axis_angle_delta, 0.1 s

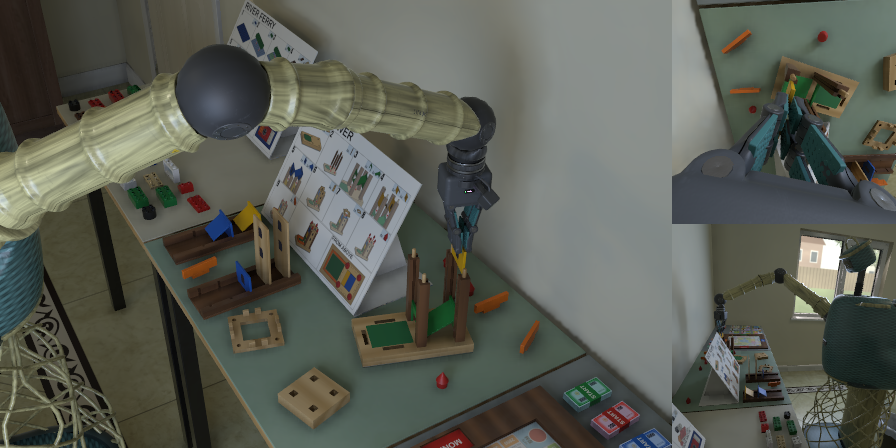R 881 -361 233, 1 0 -100, -97 22 -1, 4. Base. Camera 216 -1400 1140, 31 75 -58, 92 -39 -2

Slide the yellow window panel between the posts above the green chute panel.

position: 0.0 0.0 -0.5; gripper: 0.0
base: 0.0 0.0 0.0
